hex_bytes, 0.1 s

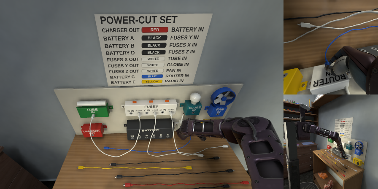R 277 649 478, 58 44 69, -49 86 -13, 0, tips 16 31 103, 13 49 106, 6 38 53, -9 36 47, -19 35 43. Base. Head -8 38. Camera 1516, 0 61 79, 100 0 0

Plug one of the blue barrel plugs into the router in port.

8218117EB8307EA82FFF37F07D881A7F581B81B800800800800800800800800800800800800800800
